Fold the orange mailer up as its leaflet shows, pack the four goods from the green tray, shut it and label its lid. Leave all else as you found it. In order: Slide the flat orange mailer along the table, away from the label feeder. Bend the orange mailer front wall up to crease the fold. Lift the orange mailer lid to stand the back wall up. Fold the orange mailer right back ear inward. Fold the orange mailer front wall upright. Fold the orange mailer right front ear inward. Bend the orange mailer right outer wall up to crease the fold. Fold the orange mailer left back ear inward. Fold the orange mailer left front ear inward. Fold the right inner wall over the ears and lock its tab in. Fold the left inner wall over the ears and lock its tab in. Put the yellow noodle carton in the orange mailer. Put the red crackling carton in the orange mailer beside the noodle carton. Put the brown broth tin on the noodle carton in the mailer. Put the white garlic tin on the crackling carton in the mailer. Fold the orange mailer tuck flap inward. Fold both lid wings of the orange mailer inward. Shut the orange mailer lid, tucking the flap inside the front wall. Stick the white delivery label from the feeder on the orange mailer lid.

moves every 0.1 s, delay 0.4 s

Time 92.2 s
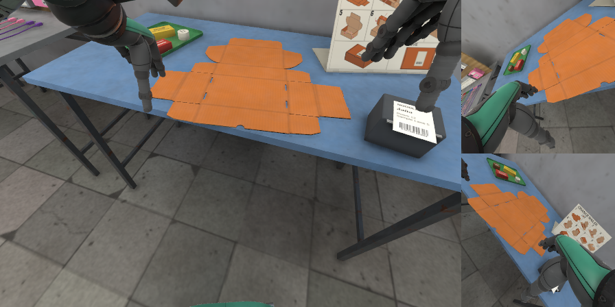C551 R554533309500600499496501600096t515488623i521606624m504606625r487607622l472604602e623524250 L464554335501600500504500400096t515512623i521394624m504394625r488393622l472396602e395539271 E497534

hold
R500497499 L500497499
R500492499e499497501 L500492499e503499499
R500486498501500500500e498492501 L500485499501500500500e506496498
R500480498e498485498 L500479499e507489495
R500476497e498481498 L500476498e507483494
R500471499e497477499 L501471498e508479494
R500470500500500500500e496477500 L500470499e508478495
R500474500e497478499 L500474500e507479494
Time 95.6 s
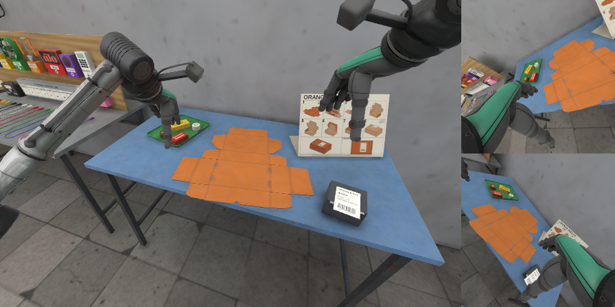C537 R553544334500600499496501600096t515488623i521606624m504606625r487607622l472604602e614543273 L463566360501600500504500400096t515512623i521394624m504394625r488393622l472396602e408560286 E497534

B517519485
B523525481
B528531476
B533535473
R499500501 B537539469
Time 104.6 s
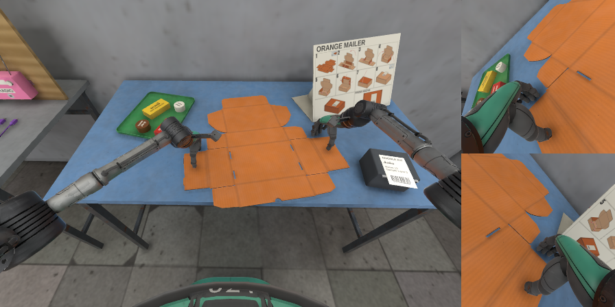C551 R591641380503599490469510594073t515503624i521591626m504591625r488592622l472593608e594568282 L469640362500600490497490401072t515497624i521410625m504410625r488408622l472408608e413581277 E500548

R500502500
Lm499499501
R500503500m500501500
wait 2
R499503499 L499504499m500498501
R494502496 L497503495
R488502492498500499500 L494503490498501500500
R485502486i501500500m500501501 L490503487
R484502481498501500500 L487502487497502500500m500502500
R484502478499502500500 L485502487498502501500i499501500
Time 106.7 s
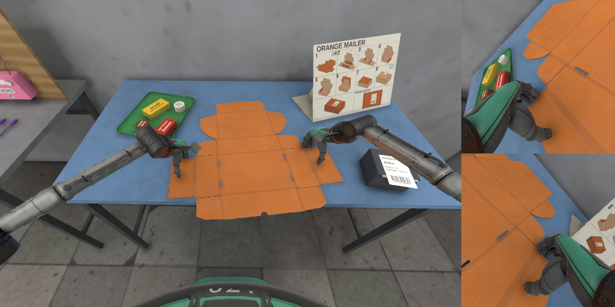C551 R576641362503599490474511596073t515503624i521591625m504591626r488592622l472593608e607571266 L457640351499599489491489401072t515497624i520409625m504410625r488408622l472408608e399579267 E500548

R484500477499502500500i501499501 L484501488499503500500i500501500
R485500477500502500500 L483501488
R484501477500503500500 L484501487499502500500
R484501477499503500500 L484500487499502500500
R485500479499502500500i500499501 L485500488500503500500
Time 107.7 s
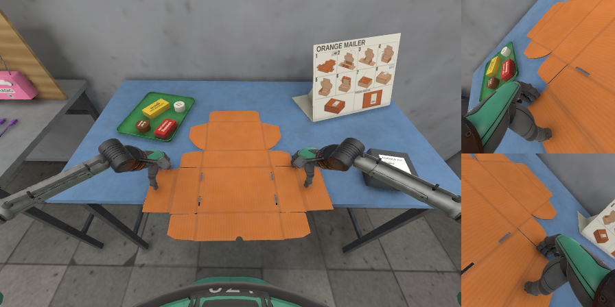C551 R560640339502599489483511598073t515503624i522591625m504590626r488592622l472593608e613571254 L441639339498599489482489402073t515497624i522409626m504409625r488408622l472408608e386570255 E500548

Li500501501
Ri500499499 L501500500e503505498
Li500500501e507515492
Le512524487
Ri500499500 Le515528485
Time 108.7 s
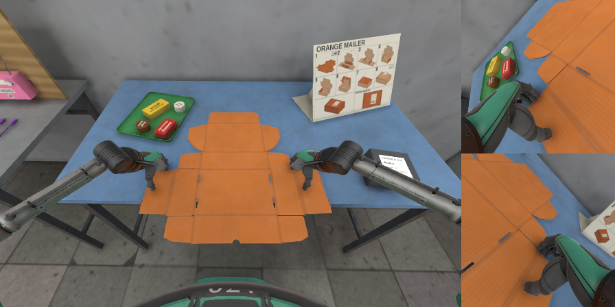C551 R559641338502599489483511598073t515503624i521591625m504590626r488592622l472593608e614571254 L440639338498599489482488402072t515497624i521410626m504409625r488408622l472408608e389577250 E500548

Ri500499501 Le537528488
L501499501e541525490
Le544523492
Le535516495
hold
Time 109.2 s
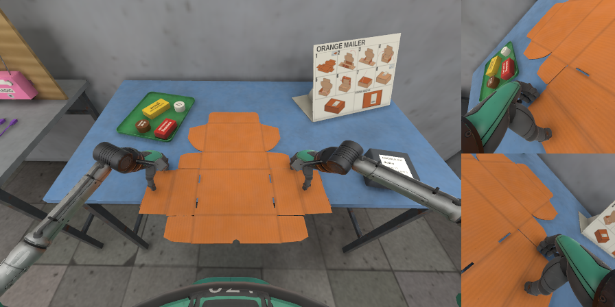C551 R559640338502599489483511598072t515503624i521590625m504590626r488592622l472593608e614571254 L440639338498599488482488402073t515497624i521409625m504409625r488408622l472408608e406595242 E500548

hold
Ri500500499
L500500500
hold
Re498504499
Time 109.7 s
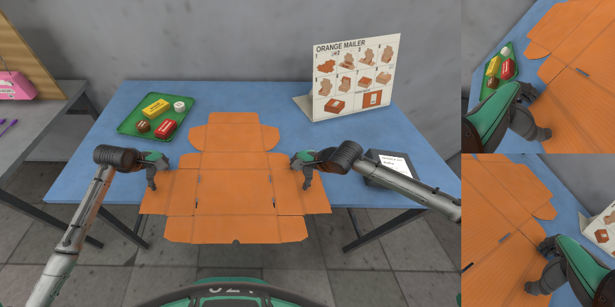C551 R559640338502599489483511598072t515503624i521590626m504590626r488592622l472593608e613571254 L440640338498599488482488402073t515497624i522409625m504409625r488408622l472408608e419602239 E500548

Ri500500501e494513493
Re489522488
Re484527485
Ri500501500e480530484
Re477530484
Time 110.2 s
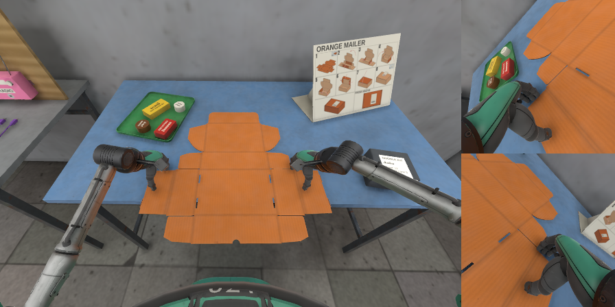C551 R559641338502599489483511598072t515503624i521590625m504590626r488592622l472593608e613571253 L440640338498599488482488402073t515497624i522409625m504409625r488408622l472408608e419601239 E500548

Re473530485
Re469530485
Re465529486
Re462528488
Re459525490
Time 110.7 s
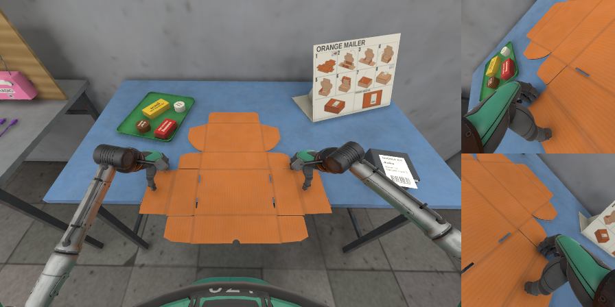C551 R559640338502599489483511598073t515503624i521590626m504590626r488592622l472593608e605584246 L440640338498599488482488402073t515497624i522409625m504409625r488408622l472408608e419602239 E500548

R500500501e456523492
R501500501e462517495
R500501500e478509497
R500500500500501499500
hold
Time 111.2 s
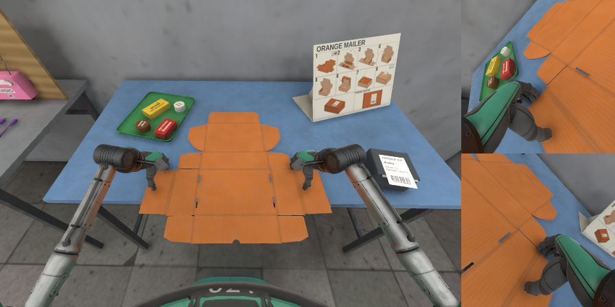C551 R559640338501599489483511598073t515503624i521591626m504590626r488592622l472593608e588598239 L440640338498599488482488402073t515497624i522409625m504409625r488408622l472408608e419602239 E500548

hold
R501492500i500501499 L500491500
R500484497500499501500 L502483501500502500500
R494482482502493507500 L516483510502508499500
R488487463504487514500i500499501 L532490518503516497500
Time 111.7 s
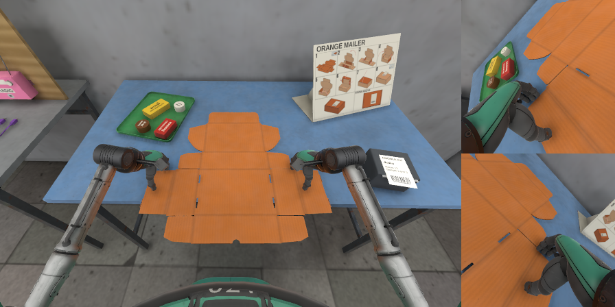C551 R559640338502599489484511598073t515503624i521591626m504590626r488592622l472593608e578602238 L440639338498599488482488402073t515497624i522409625m504409625r488408622l472408608e419601239 E500548

R484489447507483520500i500499501 L547496524503523497500
R482488440510484522500e505489430 L553498525504526497500
R480489436513486522500e496483422 L556501526504526497500
R478491436517488522500e488476420 L556502525504526497500
R476496438521490522500e479469422 L554503524504526498500
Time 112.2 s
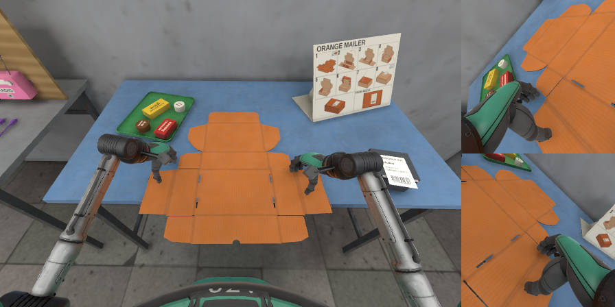C551 R556634328491599492471505596073t515503624i521591625m504590626r488592622l472593608e581602231 L448634343499600491468491406073t515497624i522409625m504409625r488408622l472408608e420601244 E500548

R474502442525492522500e470467432 L550504522504524499500
R474509450528495519500e467471449 L541504518503519499500
R474516458530497517500e465481468 L531505513502514499500e511488524
R473521468531498514500e469495487 L518507507501509499500e503491515
R472525476533498512500e477507503 L506510504
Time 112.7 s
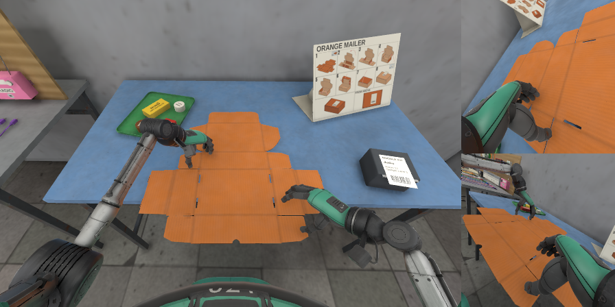C551 R541630296452586518456459580073t515503624i521591626m504590626r488592622l472593608e574589187 L478635357499600498427498432073t515497624i522409625m504409625r488408622l472408608e430596266 E500548

R473527485532499508500e488517516 L500512500
R477526491529499506500e496521523 L500511500e497499500
R486517496518499503500e500515518
R494507499508500501500e502507509
Re502501501 L499502500
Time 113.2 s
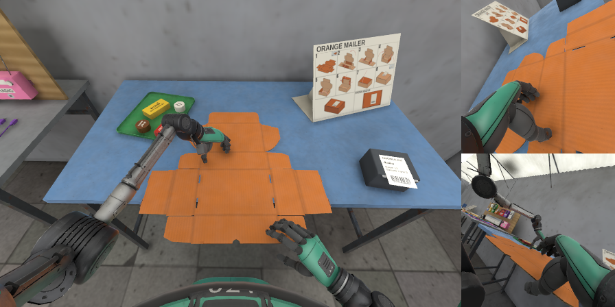C551 R527639282434552554468415543073t515503624i521591626m504590626r488592622l472593608e561587182 L487639361500600500418500443073t515497624i522409625m504409625r488408622l472407608e434593273 E500548

hold
hold
L500503500
L500506500
L499507499
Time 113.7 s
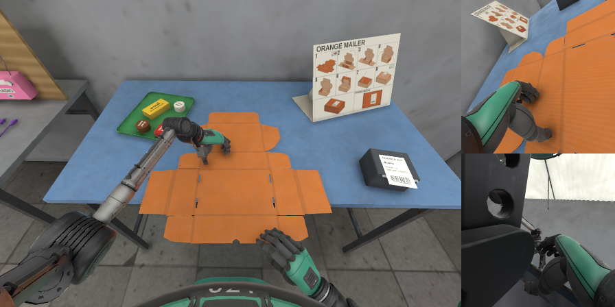C551 R523643281433540562470409527073t515503624i521591626m504590626r488592622l472593608e561591186 L487640361501600500418501443073t515497624i522409625m504410625r488408622l472407608e432592273 E500548

L499507499m499497501
hold
Lm499497501
hold
R500500502t500502501i500499500m500499500r500498500l500499501 Lm499496501
R501499513i500498500e510504507 L498509499
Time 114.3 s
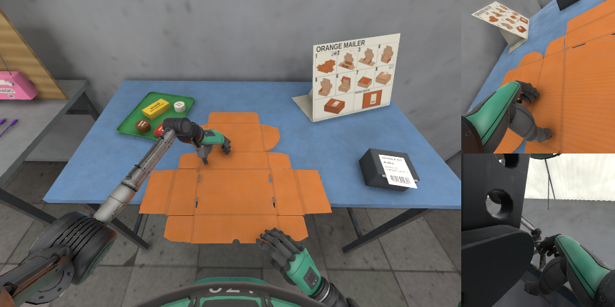C551 R523642281433541562470409528073t515503624i521591626m504590626r488592622l472593608e561591187 L487640361501600501418501443072t515497624i522409625m504411625r488408622l472407608e433592273 E500548

R501499525t500503500i500499500m500498500l500498501e515508515 L498510499
R501494528m500500499r500498500l500499500 Lm499495502
R501488524500500501500t500504500i500499500m500499500r500495500l500497500 L499511500t500500501
R502478513501500502500t500502500i500496500m500496500r500496500
R502469505503500503500t500505500m500495500r500495500l500496500 L498512499
R503460502504500504500t500499500i500496500m500495500r500495500l500496500 Lm499493501
R503454506506500506500i500496500m500495500r500495500l500495500e504494491 Lt500498500m499492501
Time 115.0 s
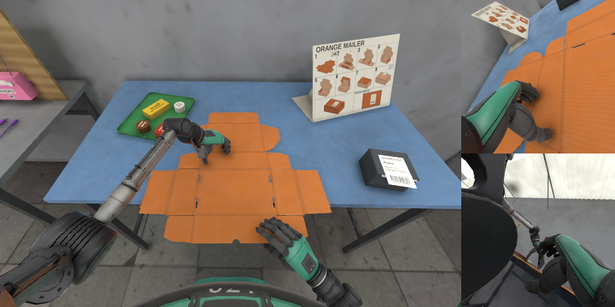C551 R524640290432540562471408527068t515506624i521589626m504589625r488588622l473589609e565594192 L487641362501600501418502443073t515498624i522409625m504412625r488408622l472407608e432593273 E500548

R504452511507500508500i500496500m500495500r500495500l500495500e504497496
R503452516507500509500t499500500i500494500m500495500r500495500l500495500e502501502 Lm499491501
R503453522507500508500t499500500m500495500r500495500l500496500
R503457526507500508500i500495500m500495500r500495500l500495500 L498512499m499491501
R503461530507500508500i500495500m500495500r500495500l500496500 Lm499491501
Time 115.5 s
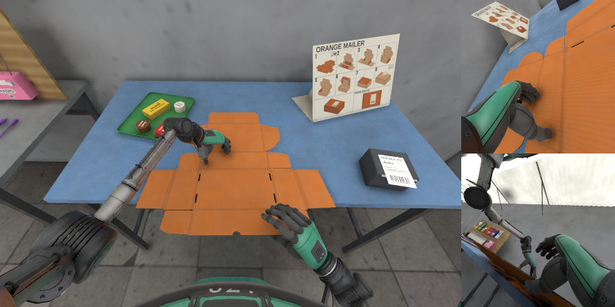C551 R525622293430531564477405521062t516506625i521584626m504582625r488581622l473582609e566591188 L488640362501600501418501443072t515498625i522409625m504411625r488408622l472407608e433592274 E500548

R502466531507500508500i500494500m500495500r500495500l500495500 Lm499491501
R501471532506500507500i500494500m500495500r500496500e499515526 Lt501499500m499490501
R501476530505500506500t499502500i500499500m501500500r500497500l500497500e500514526
R501485521503500504500t499506500i500499499m500500499r500497500l500498500e499509518
R500494510502501502500t499507500i500499499r500498500e498504508
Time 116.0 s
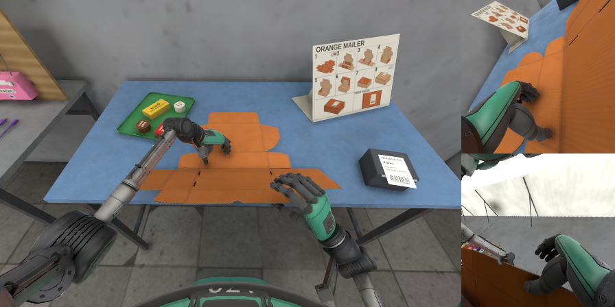C551 R527598305426512566492401508056t516504624i521575626m504574625r488573622l473575609e565596195 L488641362501600501418501443072t515497625i522409625m504410625r488408622l472407608e433592274 E500548

Rt499508500i500497500m500498500r500497500l500497500e499500501
Rt499507500 Lm499491501
R500501502t499507500i500497500m500497500r500497500l500497500 Lt500499500
R500502501t499507500i500496500m500496500r500497500l500496500
R500511491498500497500t499507500i500496500m500496500r500496500l500496500 Lm499492501
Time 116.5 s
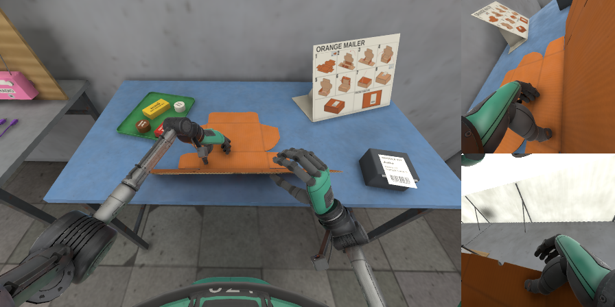C551 R527591313426504567498400503051t516507624i521572625m504572624r488569622l473571609e565600202 L488640362501600501418501443073t515497624i522409625m504409625r488408622l472407608e433592274 E500548

R499522479495500495500t499507500i500496500m500496500l500496500
R499531472494500494500t499507499i500496499m500496500r500496500l500496500
R499533473494500494500t499506499i500496499m500496500r500496500l500496500 Lm499493501
R498535475494500493500t500506499i500496500m500496500r500496500l500496500e503488481
R498535478494500493500t499507500i500506501m500505500r500507500l500508500e504489485
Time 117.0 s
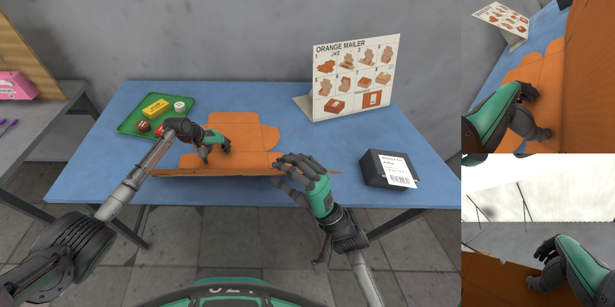C551 R527594310426507567495400504039t516514625i521567625m504568625r488564622l473566609e565599201 L488641362501600501418501443074t515497624i522409625m504408625r488408622l472407608e433592273 E500548

R499525486t499507501r500510500l500511500
R500511495498499498500t499507500 Lm500494501
Rt500505500
hold
hold
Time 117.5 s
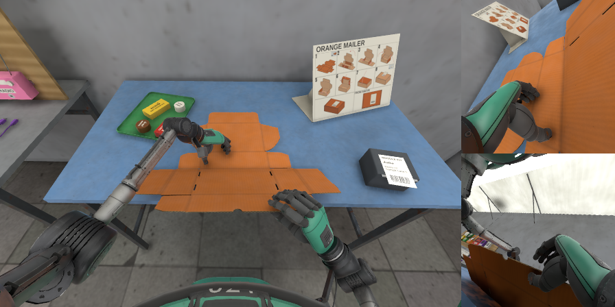C551 R526612296428521566484402514030t515522624i521567625m504567625r488566622l472568609e566592189 L487641362501600501418501443074t515497624i522409625m504408625r488408622l472407608e433593274 E500548

Rt500501500 Lm500495501
Lt499498501
R500500504t501500500
hold
R500500504
Rt500499500
Lm499496501
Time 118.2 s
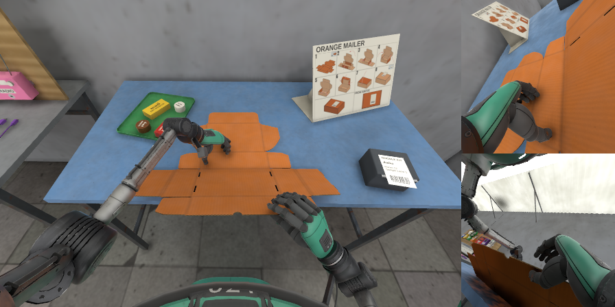C551 R526612296428522566483402515029t515525625i521570626m504569625r488570622l472573609e566592189 L487641362501600501418501443074t515497624i522409625m504408625r488408622l472407608e433592274 E500548

hold
R499506500499500499500 L498507499t499498500
R499519496497500497500t499500500 L498494499
R499531492495500496500 L499482497500501501500t499500499i499499500m500495501r500499500l500499500
R499535490495500495500t499500499 L501473491505504502500t500502499m500499500
R498535490495500495500e501501502 L502475480510508504500t500504499i500497500m501501499r500497500l500498499
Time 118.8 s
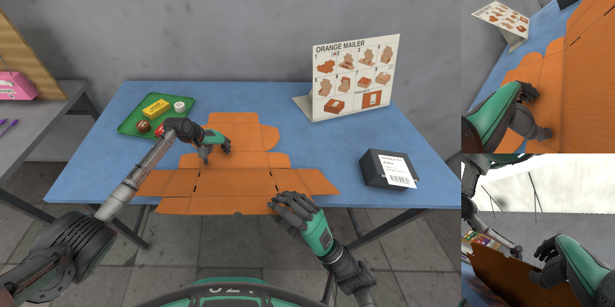C551 R526612297428522565483402515030t516524625i521570626m504569625r488570622l472573609e566592190 L488641362501600501418501443074t515497625i522409625m504408625r488408622l472407608e433592274 E500548

R498533492496500495500e502502504 L503482468515513507500t501504500m501502499r500498500
R499531495496500495500t500499500e502504506 L503488461518516508500t501504500i500497500m500500499r500497500l500496498
R500529498497500496500e500506508 L503492458520518508500m500499500
R499529500497500496500e499507510 L503497458521518508500t500503500i500498500m500498500r500497500l499495498
R499529500497500497500e499507511 L503504460523517507500t500503500i500497500m500498500r500497500l499494498
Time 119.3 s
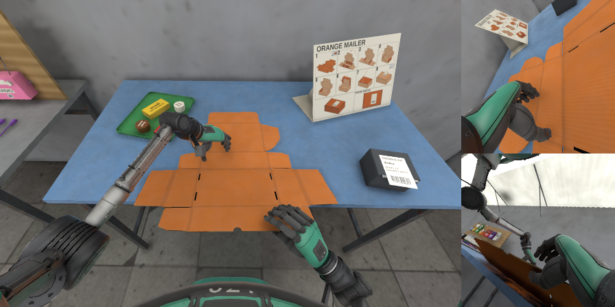C551 R525628292430532564477405522030t515524624i521570626m504569625r488570622l472573609e566593189 L487631356497599510414502449077t514498624i521407625m504405626r488407622l473408608e426594267 E500548

R499524500497500497500 L502512461523516505500m500498500
R500514500 L501519462524515503500t500503500i500497500m500497500r500497500l500496498
L501521465523514503500i500498500m500497500
L501522470520512502500t500502500i500498500m500497500r500498500l500498499
L500521478515509501500
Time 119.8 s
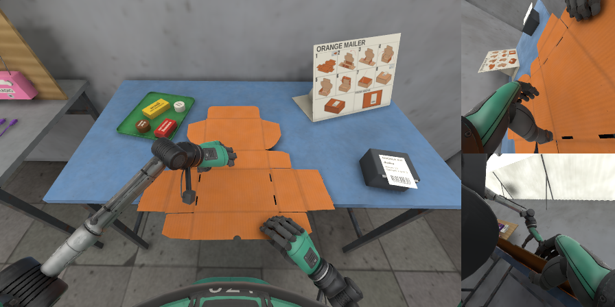C551 R525643291432539562471408527031t515524624i521570626m504569625r488570622l472573609e565596194 L488629337492587548403503478085t515503624i521403625m504404625r488403622l472403606e411597247 E500548

R500500500 L500522488508505501500r500499500
L500518496
hold
Li501500501
hold
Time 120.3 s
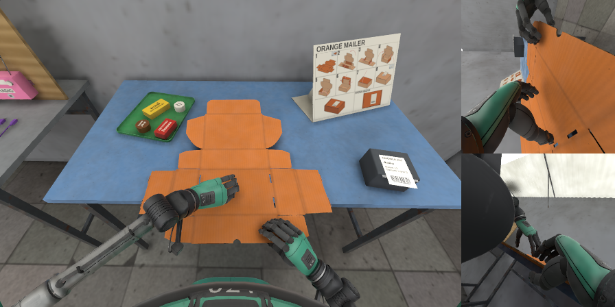C551 R525645291432541561470409528031t515524624i521570626m504569625r488570622l472573609e565596195 L489637324501567574400504498091t515506624i521400625m504400625r488400622l472400605e403594233 E500548

L499503500i503500501
hold
Lt502501501i504500500
R500500500
R500500499 Li505500500
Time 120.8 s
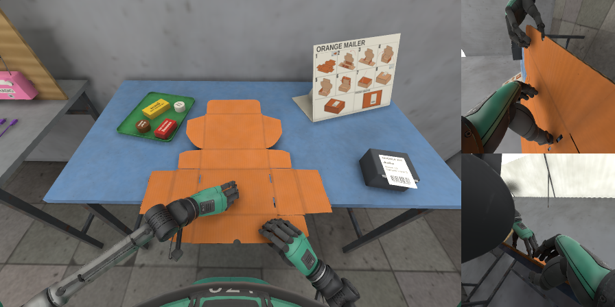C551 R525645291432541561470409528031t515524624i521570626m504569625r488570622l472573609e565596195 L489641323502565576400504500091t514506624i519400626m504400625r488400622l472400605e403594232 E500548

Lt502500500i505500500
Li505500500
L500504500t502501500i505500500
Li505500500
hold
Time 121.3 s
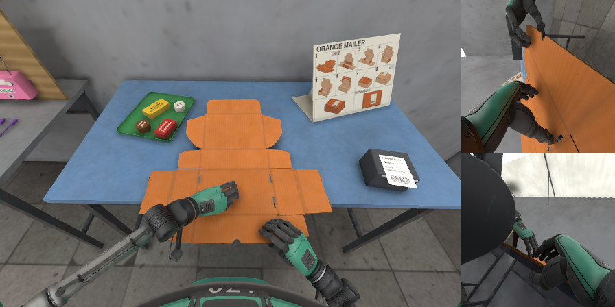C551 R525645291432541561470409528031t515524624i521570626m504569625r488570622l472573609e565596194 L489641323502565576400504500092t514506625i520400625m504400625r488400622l472400605e403594232 E500548

L499506500t502500500i506500500
L499509500
L499510500
Lt503499500
L499509500t504499500
Li507500501
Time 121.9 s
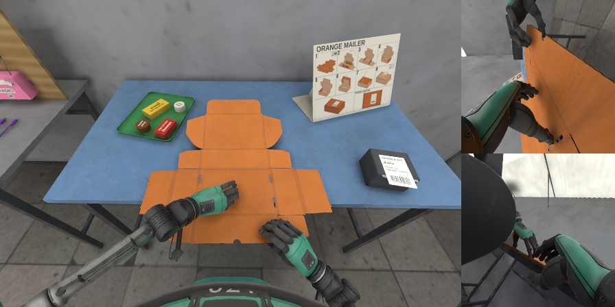C551 R525645291432541561470409528031t515524624i521570626m504569625r488570622l472573609e565596194 L489641323503564576400505500092t515507625i520400625m504400625r488400622l472400605e403594232 E500548

Li508500501
R500500498t500498501i500503500m500503501r500503500l500502500 L499510500t505498501
R500499493 L499511500t506498501
R500498488t500496500i500505500m500505500r500505500l500505500 L499512500
R500498486 L499513500t507497501i509499500
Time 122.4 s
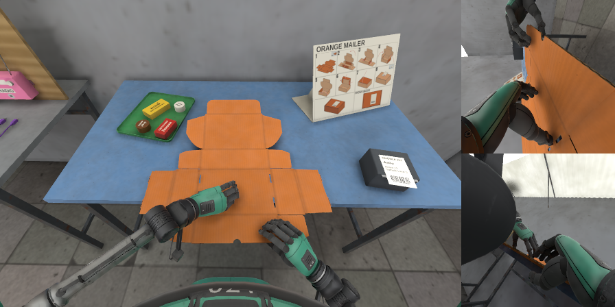C551 R525645291432541561470409528031t515524624i521570626m504569625r488570622l472573609e565596195 L489641323503564577400505500093t513508624i519400625m504400625r488400622l472400605e404594232 E500548

R500498486t500497500 Li509499499
R500499487t500496500i500503500m500504500r500504500l500503500 Li510498499
R503496490495497502500t500496500i500503500l500503500 L499514500t508496501
R509488496483491507500t500496500i500504500m500504500r500504500l500504500
R515481505472486511500e546490503 Lt509496501i510499500
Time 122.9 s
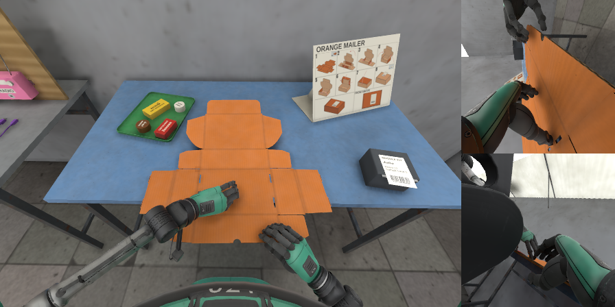C551 R525645287433541561470409528039t515520624i521574626m504574625r488575622l472577609e565594192 L489641324503563577400506500092t513508624i519401626m504400625r488400622l472400605e404594232 E500548

R517480512467483513500t501496500i500504500m500504500r500503500l500504500e556491515 Li511499500
R516481518466483514500r500503500e556493527 Lt510496501
R516482524465483514500t500496500i500504500m500504500r500504500l500503500 Lt510495502
R515483529465485512500t500497500l500502500 Lt511495502i512499500
R515485534463488510500t500496500i500504500m500504500r500504500l501502500 Lt511494502
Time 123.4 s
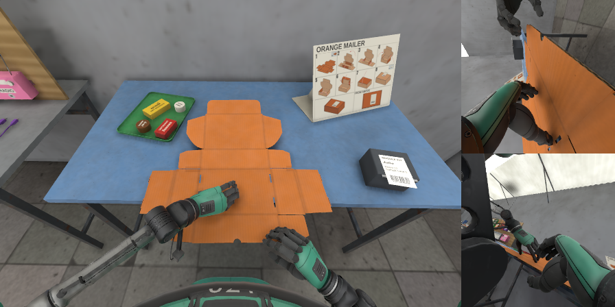C551 R529639282421547540474416547049t514515624i521579626m504579625r488580622l472582609e580589191 L489641324503563577400506499093t513508624i519400625m504400625r488400622l472400605e404594232 E500548

R515485539461492507500l500503500
R516486543460495505500t500496500i500504500m500504500r500504500l500503500e535486550 Lt511494501
R515487547460496503500t500496500i500503500m500503500r500503500l500504500 Li512499500
R515489550460496502500t500496500i500504500m500504500r500504500l500503499 Lt512494501
R515489553460499501500t500496500i500503500m500503500r500504500l500503499
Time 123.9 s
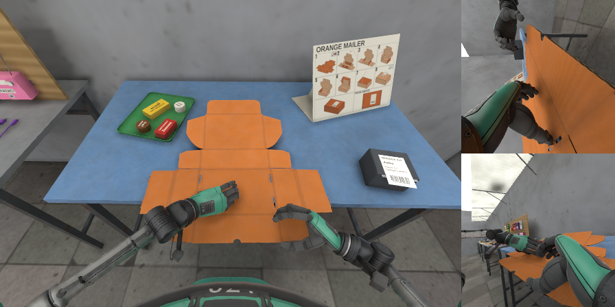C551 R535631293408537490472451582060t515510624i521584626m504584625r488585622l473586609e602586212 L489641324503563578400506500092t513507624i520400625m504400625r488400622l472400605e404594232 E500548

R516490556460504499500t500496500i500504500m500504500r500504500l500504499
R517490558461508498500t500496500i500504500m500504500r500504500l500505498 Lt512493502
R517491559462512497500t500496500i500504500m500505500r500504500l500505498
R516493560463515496500t500496500i500504500m500504500r500504500 L499514500
R516494561463516495500t500495500i500504500m500504500r500504500l500504498 Li512499499
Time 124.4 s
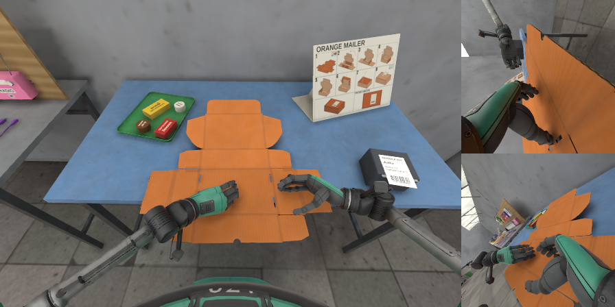C551 R543624316408517466468513594070t515504624i521589626m504589625r488590622l473590609e611580238 L489641324503563578400506500092t514507624i521400626m504400625r488400622l472400605e404594232 E500548

R515495562464518495500t500496500i500504500m500504500r500504500l500503499e490485545 Lt512493501
R515497563467522496500t500496500i500504500m500504500r500504500l500504498e488485542
R514499563471526496500t500496500i500504500m500504500r500504500
R513502561473530497500t500496500i500504500m500504500r500504500l500503498
R511504561475532497500t500496500i500503500m500504500r500504500l500503499 Li511500500
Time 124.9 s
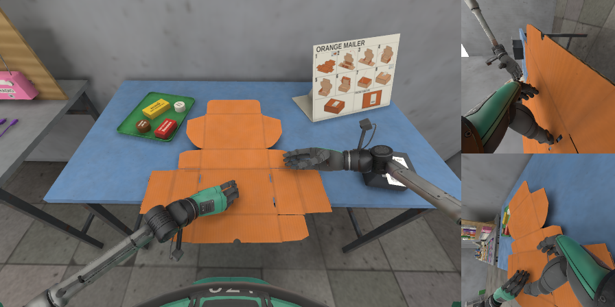C551 R551620346402504481489570570083t515498624i521596626m504596625r488596622l473597606e609574260 L489641324503563577400505499092t515507624i521400625m504400625r488400622l472400605e404594232 E500548

R509509561476533497500t500496499i500503499m500505500r500505500l500503498 Lt512492502
R506511558479531497500t500496499i500503499m500504500r500504500l500502499 L500514499
R503513550483526498500i500504499m500504500r500503500l500502499 Li510500501
R501511536488519498500m500502500l500501500 Lt511492502
R500508519493510499500l500501499
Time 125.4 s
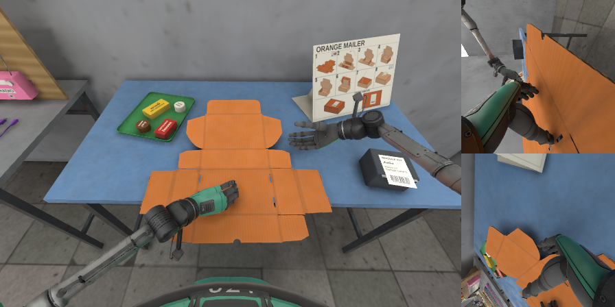C551 R558621378404510526517595527096t515492624i521602625m504602625r487603622l472602604e599568279 L489641324503563577400505499093t515507624i522399625m504400625r488400622l472400605e404594232 E500548

R500504507
Lt505494502i504499500m500501500
Lt501489502i500503501m500503500
Lt501481502i500507501m500505500
Lt503474502i502511502m500506500
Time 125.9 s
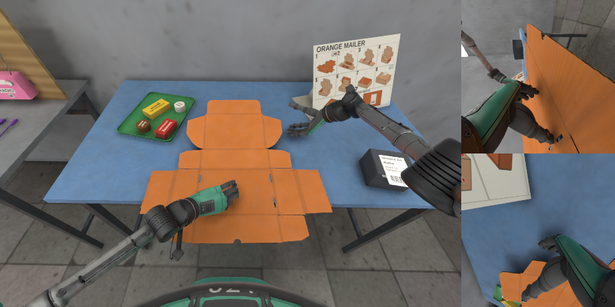C551 R561625396417521552524597499096t515488623i521605624m504606625r487606622l472604602e585564290 L489641324503563577400505499092t515507625i522400626m504400625r488400622l472400605e404594232 E500548

Lt505477502i504510502r500504500l500503502
R501503502 L499512502t506489501i504509502m500501500r500499500l499500500
L497513502t506502500i504506501m500498500r500499500l500499500
L497513502t507507500i505503500m500497500
R500501502 L497513502t507509500i505502500m500496500l500498499
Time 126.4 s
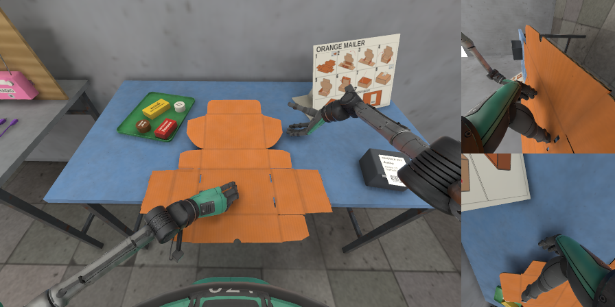C551 R560625396418521552524597499096t515488623i521606624m504606625r487606622l473601604e585564291 L489642323503564577400505500080t509498626i516400626m504404625r488400622l472400605e404594232 E500548

Lt507511500i505501501
R499501502 L496514502t508512500i505500501m501497500
R490503501501501500500
R480505500502501501500 Lt508508499i506500500
R474505499503499504500 Lt509507499
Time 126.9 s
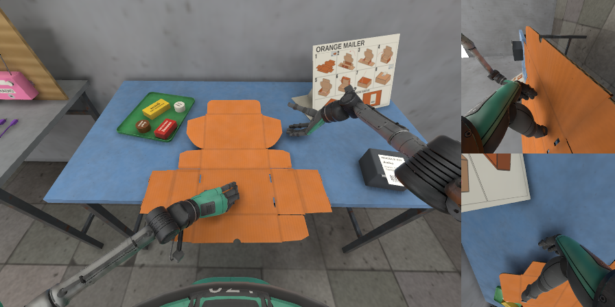C551 R560626397417521552524597499096t515488623i521606624m504606625r487606622l473601604e584564291 L490642323504563577400506501073t507491626i515402625m503404625r488399622l472400604e404594232 E500548

R473503499504496507500 L497514502
R475501498507495511500 Li506500501m501499500
R479500495510495515500
R483497492514496519500l499502499
R486495490517497520500
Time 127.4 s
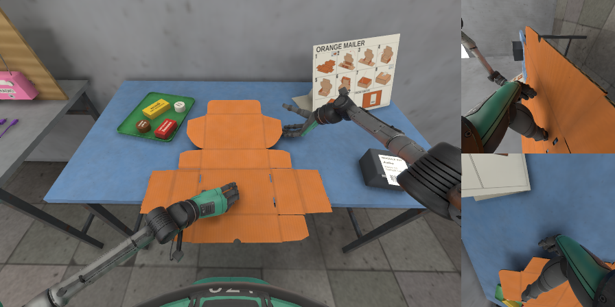C551 R553626396417517553521598502096t515488623i521606624m504606625r487606622l473601604e584567290 L490642323504563577400506501083t506499624i514401625m503402625r488399622l472400605e403594233 E500548

R489494488519497519500l498503498 Lt509506501
R491493486520497518500l498504498
R494491483521496514500
R496487481523494509500e498512490 Lt509503500
R498483480524492504500l499502499e504507491 Lt509498501i507503501m501500500
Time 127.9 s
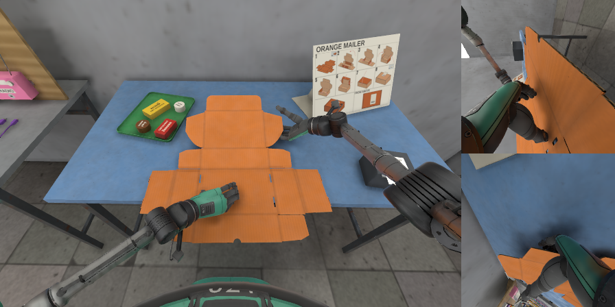C551 R543623392413481546493597525096t515488623i521606624m504606625r487606622l473603603e581578284 L490642323505563577400506501084t506500624i514401625m503401625r488399622l472400605e403594233 E500548

R500480478525491500500e506505492 Lt509496501i507504501m501501500
R501479475526488497500e506502494 Lt509498501i507503501
R502478472528486496500l500499501e505498498 Lt509500501m501500500
R501478470528485496500e507498498 Lt509501501i507502501
R501478469528486495500l501498501e512500493 Lt509502501
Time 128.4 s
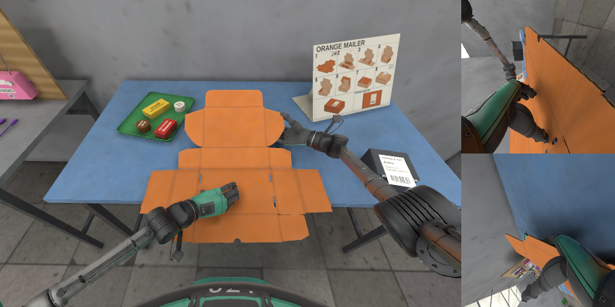C551 R541616382415454526474580555096t515488623i521606624m504606625r487606622l471606601e579583280 L490642323504563577400506501086t506501624i514400625m503401625r488399622l472400605e403594233 E500548

R502482464527488493500 Lm501499500
R502485458527490492500l501499501 Lt509502500i507501501
R502488453526491491500i499499500m500498500 Lt509503500
R502490451526491490500r500499500
R502493449525493489500
